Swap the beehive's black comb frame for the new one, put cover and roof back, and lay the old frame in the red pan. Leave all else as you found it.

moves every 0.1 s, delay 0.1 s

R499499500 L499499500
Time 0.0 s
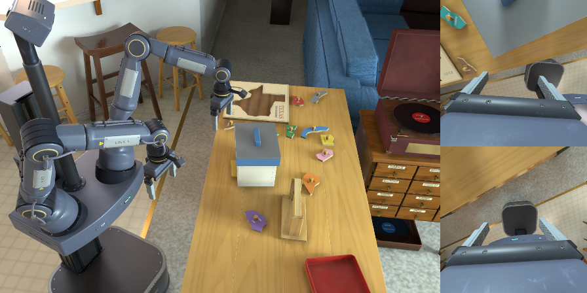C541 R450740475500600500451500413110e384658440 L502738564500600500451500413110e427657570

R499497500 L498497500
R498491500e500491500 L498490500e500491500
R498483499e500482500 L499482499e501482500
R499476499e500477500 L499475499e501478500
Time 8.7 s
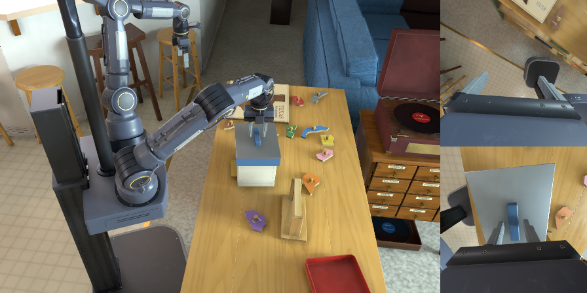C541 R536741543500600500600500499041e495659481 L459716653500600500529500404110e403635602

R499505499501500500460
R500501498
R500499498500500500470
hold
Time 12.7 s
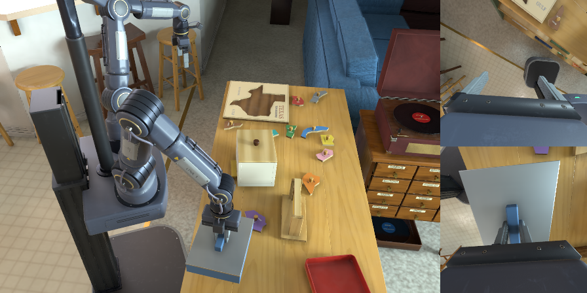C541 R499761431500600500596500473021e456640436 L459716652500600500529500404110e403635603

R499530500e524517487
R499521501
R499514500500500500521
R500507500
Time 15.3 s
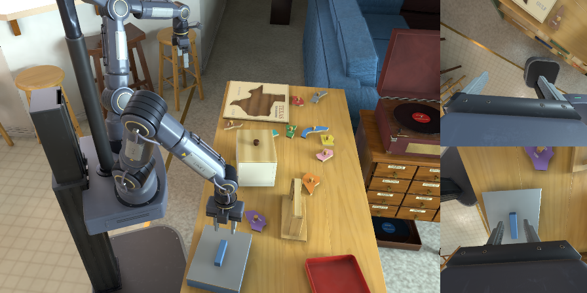C541 R503755444500600500597500476042e452637438 L459716653500600500529500404110e403635603

R517484550501496500500
R517484550501496500500
R518484551500497500500
R518484551500497500500
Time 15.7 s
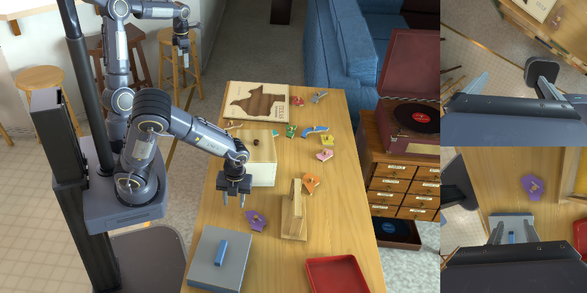C541 R511748465500600500598500481042e456637441 L459716653500600500529500404110e403635603

R518483552501496500500
R517484550501496500500
R517484550500496500500
R517484551500496500500
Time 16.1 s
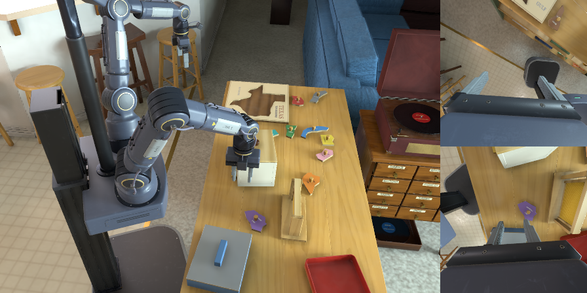C541 R519741487500600500599500486042e466639446 L459716653500600500529500404110e403635603

R517484551501497500500
R517484549501497500500
R518484549500496500500
R518484549500496499500
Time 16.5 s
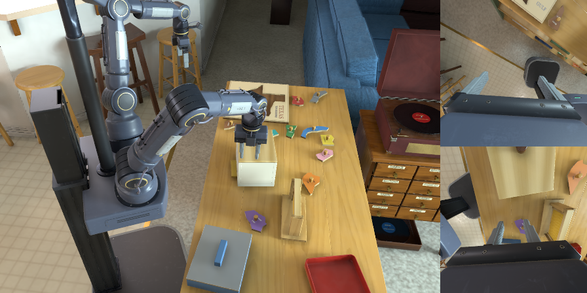C541 R527734509499600500600501492042e477643456 L459716653500600500529500404110e403635602

R517484550500497499500
R516486547500497500500
R513497540501497500500
R510509528
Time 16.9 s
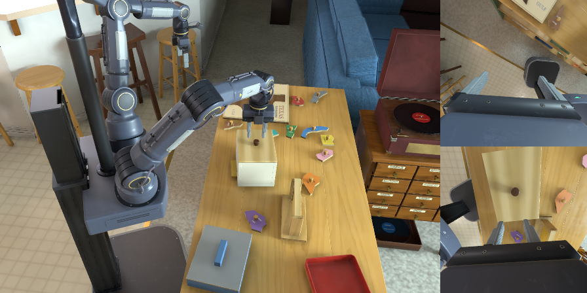C541 R534728530499600499600501497042e486649470 L459716653500600500529500404110e403635602

R505516515501499499500
R502516504
R500511499
R499504498500500500500
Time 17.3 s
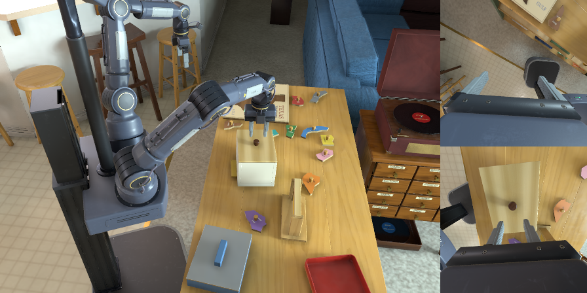C541 R536735536500600500600500498042e491653476 L459716653500600500529500404110e403635602

R499500499
hold
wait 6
R499499498
hold
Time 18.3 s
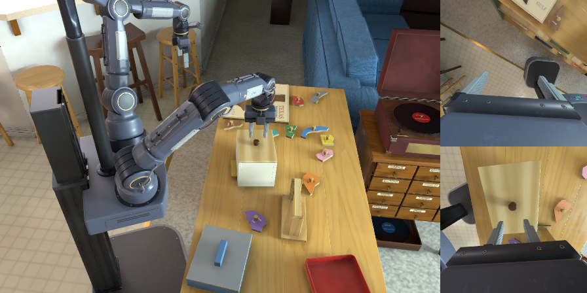C541 R536735536500600500600500498042e491654476 L459716653500600500529500404110e403635602

hold
hold
R499503503
R500508509
R500515513
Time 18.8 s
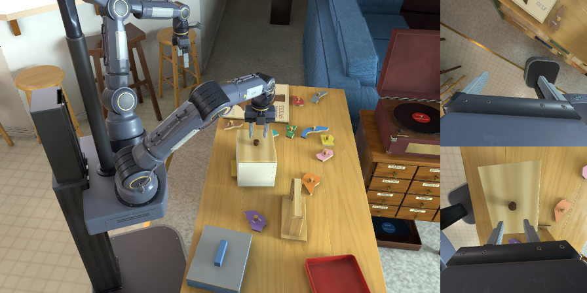C541 R536736537500600500600500498042e491654477 L459716653500600500529500404110e403635602

R499520515
R499523511
R499523506
R499518501
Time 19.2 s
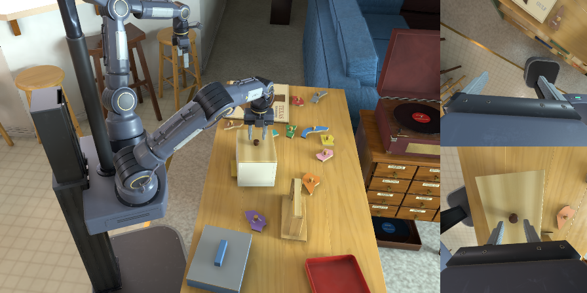C541 R537744543500600500600500498042e494658482 L459716653500600500529500404110e403635602

R499514499500499500460e506508500
R499509498500499500460
R499505498500500500460
hold
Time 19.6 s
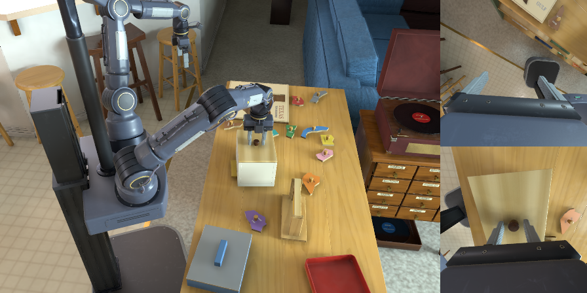C541 R536751543499600500600501499042e497661483 L459716653500600500529500404110e403635602

R499499499501500500463
hold
hold
R500499500
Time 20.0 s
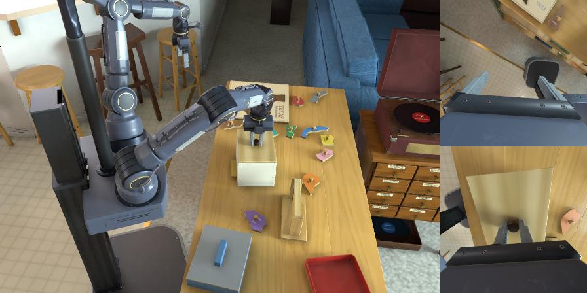C541 R536751543500600500600500499022e497661483 L459716653500600500529500404110e403635602

hold
R499499499
hold
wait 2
R499492499
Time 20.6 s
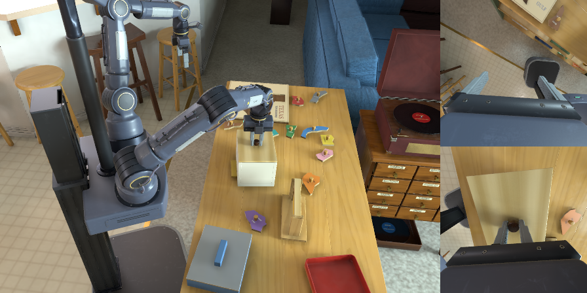C541 R536751543500600500600500499022e497661483 L459716653500600500529500404110e403635602

R498484497
R493475490500501499500
R487469481500502500500
R479472471500503500500
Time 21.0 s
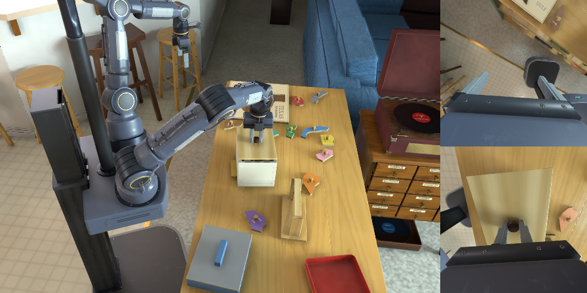C541 R535746541500600500600500498022e494658480 L459716653500600500529500404110e403635602

R474480462500504500500
R470488457500504500500
R469493456499504501500
R470497455499505501500
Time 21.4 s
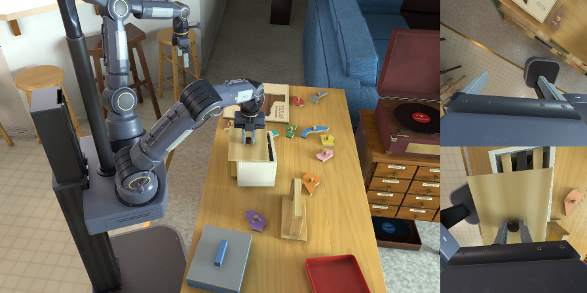C541 R525737527501600501600499493022e484647467 L459716653500600500529500404110e403635602

R470500456500505500500
R469503455500505500500
R469507455500505500500
R470514458500505501500
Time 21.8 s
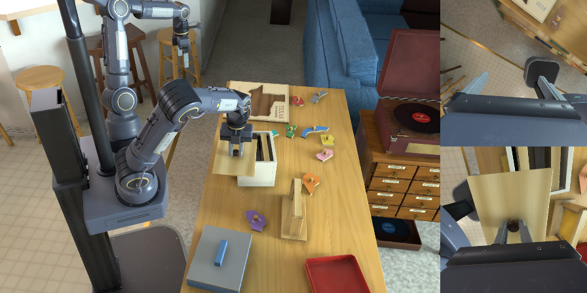C541 R512737508501600500599499486022e470639455 L459716653500600500529500404110e403635603

R473522463500506501500
R482533475499506500500
R489543485499505500500
R495549493500503500500
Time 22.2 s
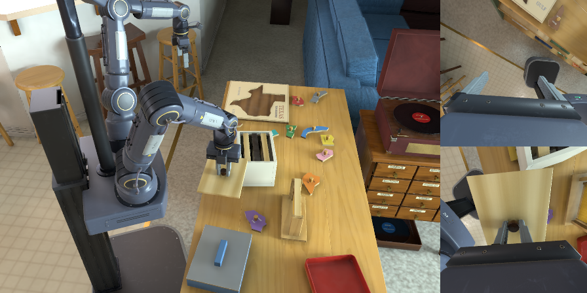C541 R502747493500600500597500478022e462637449 L459716652500600500529500404110e403635603

R498550497500502500500
R498548498500502500500
R498544499
R499538500
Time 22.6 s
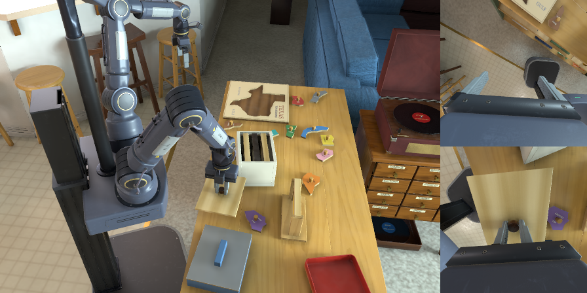C541 R501768492500600500596500474022e478644455 L459716653500600500529500404110e403635603

R499529500e524518516
R499520499
R499513499500500500519
R499507500
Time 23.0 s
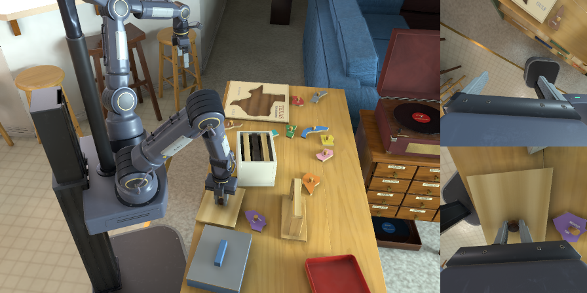C541 R500782491500600500596500474022e489652462 L459716653500600500529500404110e403635602

R500503499
hold
hold
hold
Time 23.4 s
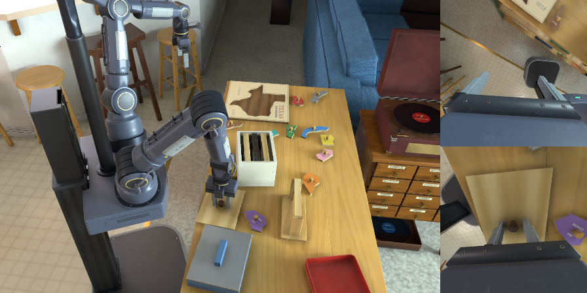C541 R501784491500600500596500474041e490653463 L459716653500600500529500404110e403635602

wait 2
R499492500
R499482500
R499470500
R501460502
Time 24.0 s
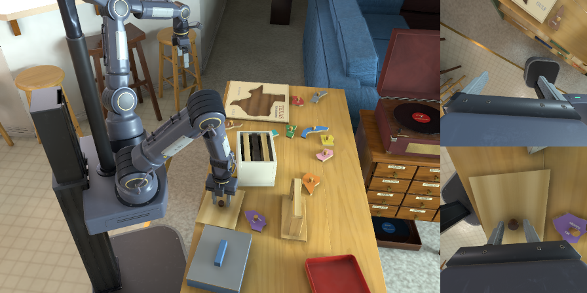C541 R501779492500600500596500474041e485649459 L459716653500600500529500404110e403635602

R508457509500498500500
R515457518500496500500
R520458525500495500500
R522462528500495500500
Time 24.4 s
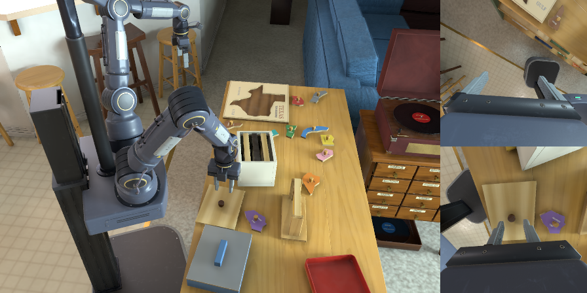C541 R504763496500600500597500476041e477644454 L459716653500600500529500404110e403635603

R524463530501495500500
R524465531501494500500
R525468532500494500500
R527471534500494500500
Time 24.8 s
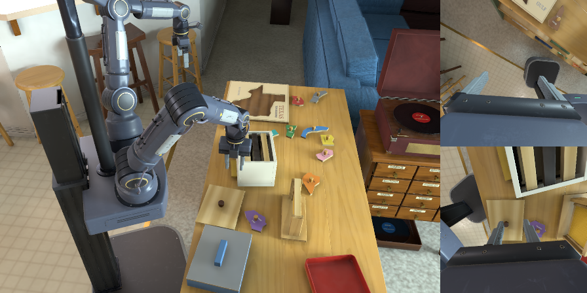C541 R514747508500600500599500484041e476643457 L459716653500600500529500404110e403635603

R528474536500495500500
R529477536500495499500
R528480535500495499500
R527482534500495500500
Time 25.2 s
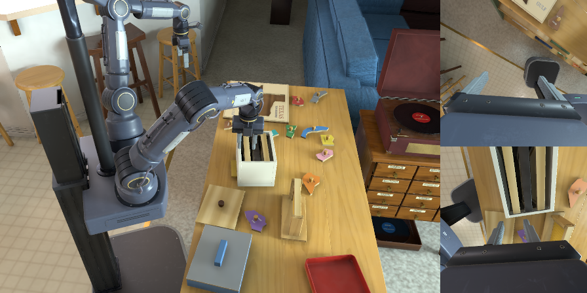C541 R526736524500600500600500492041e483647465 L459716653500600500529500404110e403635602

R522494527500496500500
R515508518500497499500
R508515509
R502515503
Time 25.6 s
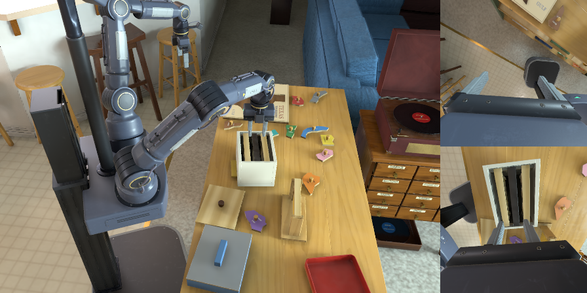C541 R536733536500600499600500498041e490653475 L459716653500600500529500404110e403635602

R500509499501500500500
hold
R499500499
hold
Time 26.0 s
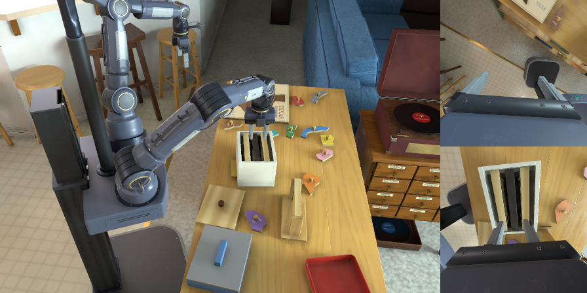C541 R537738536500600500600500499041e492655476 L459716653500600500529500404110e403635602

hold
hold
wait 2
R500505502500500500486
R500512507
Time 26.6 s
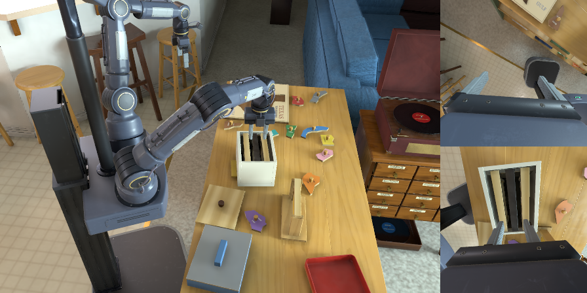C541 R536738537500600500600500499041e492655476 L459716653500600500529500404110e403635602

R500521512
R499526514
R499526511
R499524506
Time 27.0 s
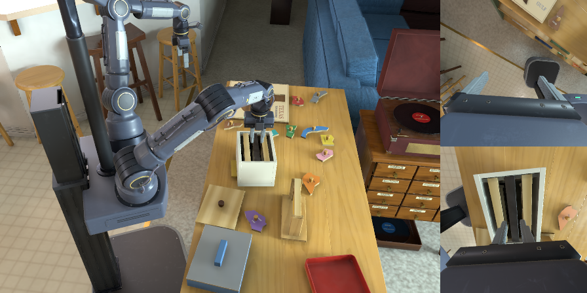C541 R537749543500600500600500499027e496660482 L459716653500600500529500404110e403635602

R499520501
R499517499
R500513499
R500511499500500499472e505507500
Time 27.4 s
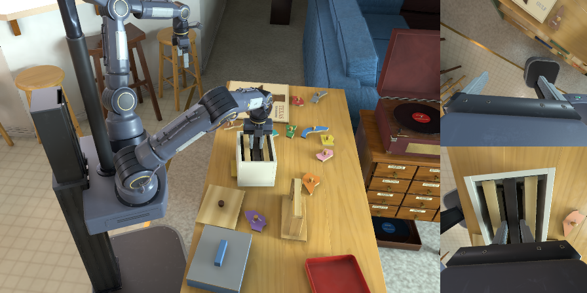C541 R537756543500600500600500499027e498663484 L459716653500600500529500404110e403635602

R499508499
R499504499
hold
hold
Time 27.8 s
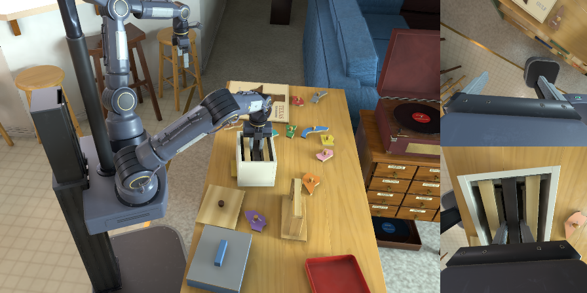C541 R537759543501600500600499499022e499665484 L459716653500600500529500404110e403635602

hold
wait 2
R499493499
R499486499
R500479499
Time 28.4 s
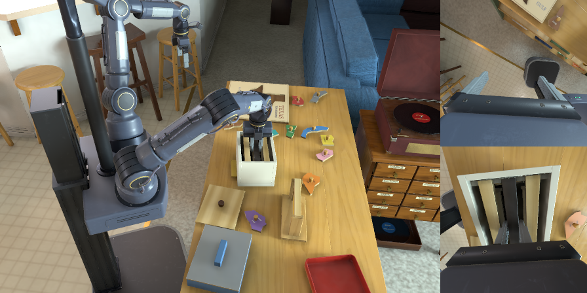C541 R537758543500600500600500499021e499664484 L459716653500600500529500404110e403635602

R500472499
R499462499
R499451499
R500448498
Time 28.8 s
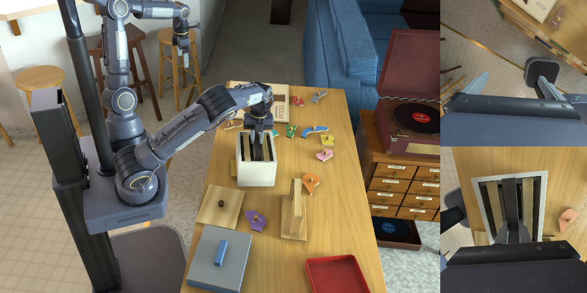C541 R537746543501600500600499498021e496660482 L459716653500600500529500404110e403635602

R501450494
R506465483500499498500
R511480470500499496500
R515491458501499494500
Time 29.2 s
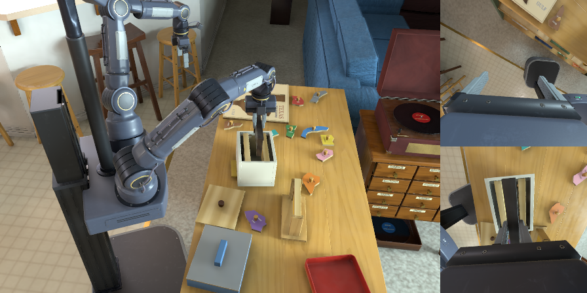C541 R538727540502600500600498499021e490653478 L459716653500600500529500404110e403635602

R518496450501499492500
R520499446500499491500
R520500446500499492500
R519500448500499492500
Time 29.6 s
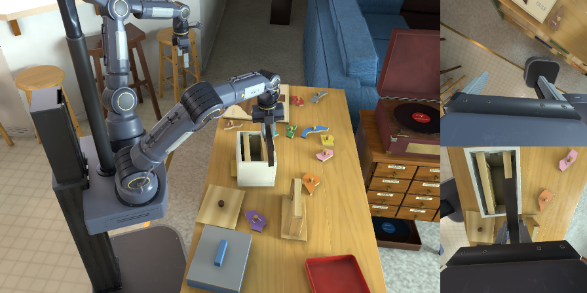C541 R547725518514599501599486501021e483647462 L459716653500600500529500404110e403635602

R519500449500499492500
R519501449500499492500
R519503448501499492500e489499474
R519504448501499491500
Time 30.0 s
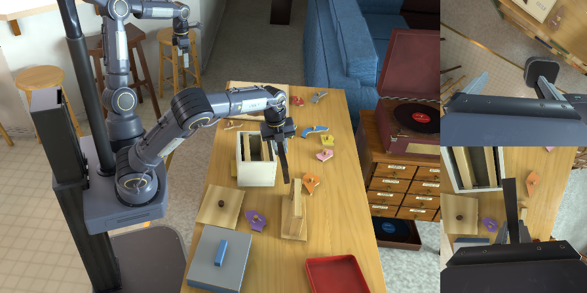C541 R554725499524597501597476502021e479645454 L459716653500600500529500404110e403635602

R519504448500499491500
R519503449500499492500
R519504448500499492500
R519504449500499492500
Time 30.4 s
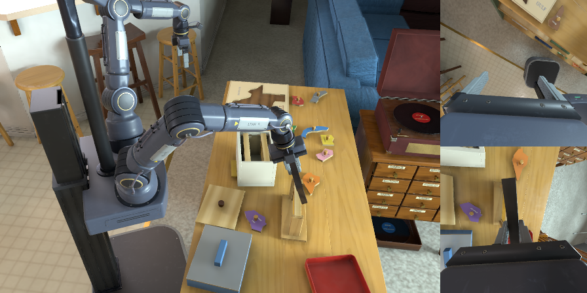C541 R563727476536593503593464504021e475645445 L459716653500600500529500404110e403635602

R518505450500499492500
R519506449501499491500
R519508448501499491500
R519510448500499491500
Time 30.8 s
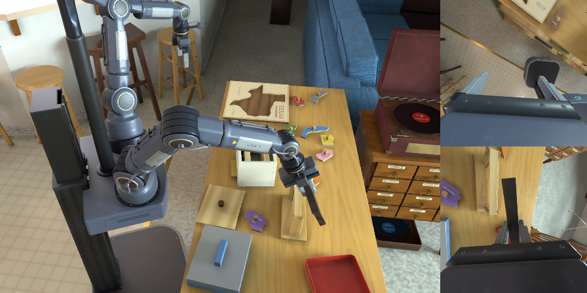C541 R572730452548588504588452505021e473649435 L459716652500600500529500404110e403635603

R519511448500499491500
R518510451500498492500
R518511450500499492500
R518511451501499492500
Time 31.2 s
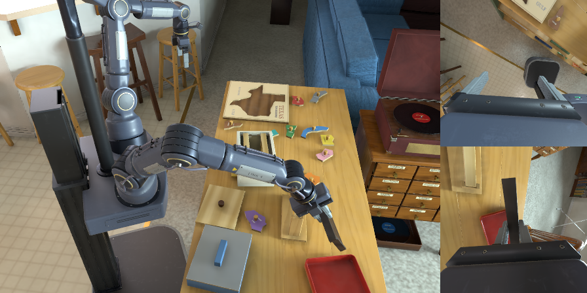C541 R580735433557582506582443507021e475655427 L459716652500600500529500404110e403635603

R518511450501499491500
R517510452500499491500
R515508457500499492500
R511505468500500494500
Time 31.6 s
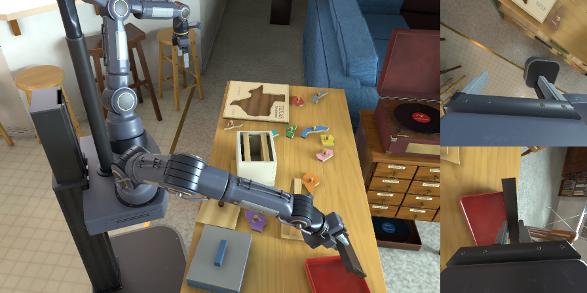C541 R588740412566575507575434508021e476668415 L459716652500600500529500404110e403635603

R506504479500500496500
R503501491
hold
hold
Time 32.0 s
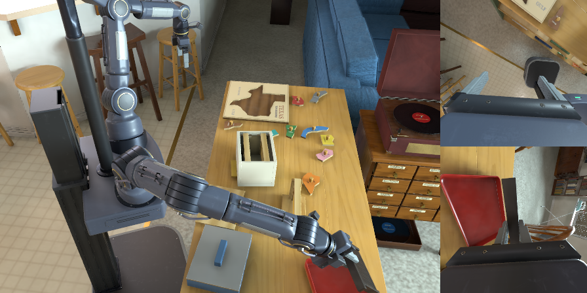C541 R592742401570571508570429508021e477677410 L459716652500600500529500404110e403635603

hold
hold
hold
R499498502
hold
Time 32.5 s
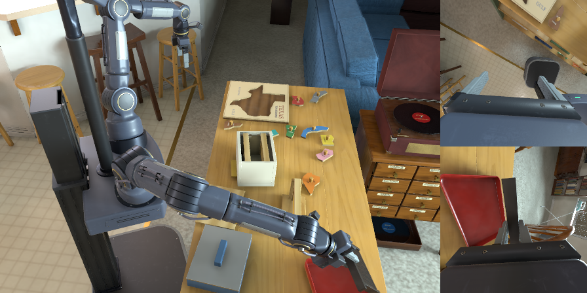C541 R592742402570571508570429508021e477677410 L459716652500600500529500404110e403635602

R499498502
hold
hold
hold
R500506500
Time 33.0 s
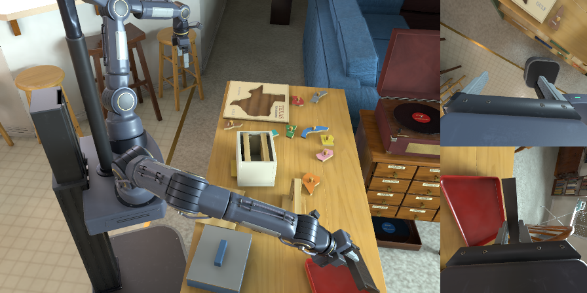C541 R592742402570571508570429508021e477676410 L459716652500600500529500404110e403635602

R501515500
R504526499
R505535499500501499500
R505537499
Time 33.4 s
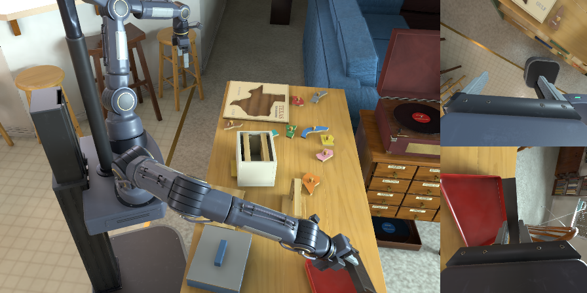C541 R593749402570571508571430508021e479680410 L459716652500600500529500404110e403635603

R503536500500501500500
R501530500
R499523500
R499516499
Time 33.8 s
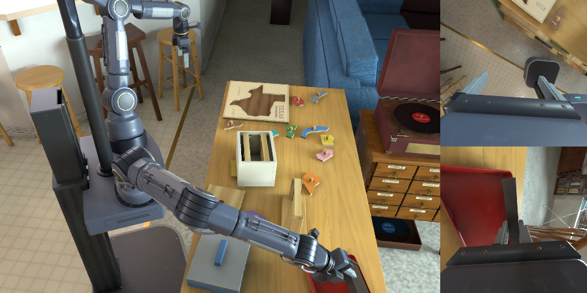C541 R595764402570571507571429507021e483690408 L459716652500600500529500404110e403635602

R499509500500501500535
R499505501
hold
hold
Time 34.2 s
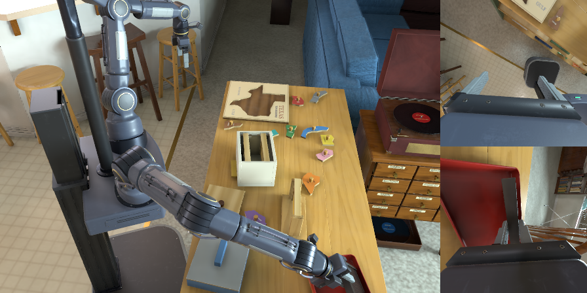C541 R595769402570571506571429506028e484693408 L459716652500600500529500404110e403635602

hold
hold
R499499500
R498504500
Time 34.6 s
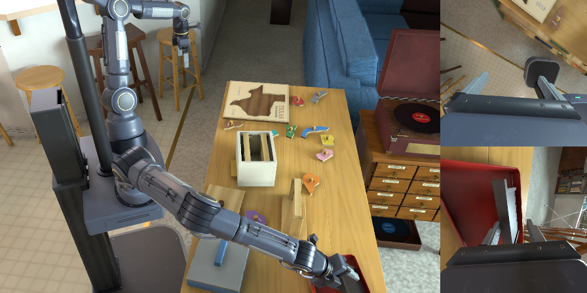C541 R595770402570571507571430506056e484694408 L459716652500600500529500404110e403635602

R498511500500500501500
R497515500499500502500
R496515500
R495513500500500501500
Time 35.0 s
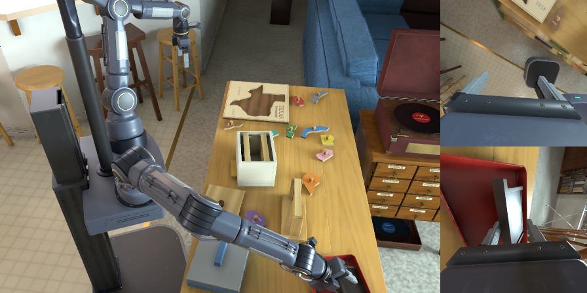C541 R594775402569572506572431507056e485696408 L459716652500600500529500404110e403635602

R495511499
R497506500500500501500
hold
hold
